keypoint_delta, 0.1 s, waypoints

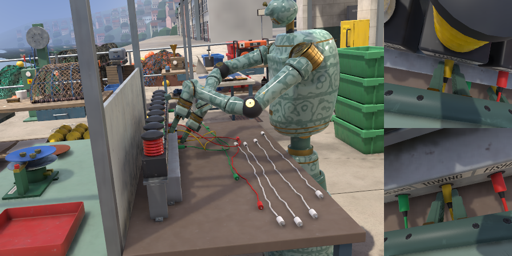R -89 538 1834, -58 82 -4, -5 1 100, 16. L -124 430 1650, -49 87 -1, -5 -1 100, 16. Base. Camera 593, -2 25 97, 100 7 0

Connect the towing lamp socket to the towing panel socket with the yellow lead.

R502500500500501517501500485 L503501500499499485497498517 B499500500
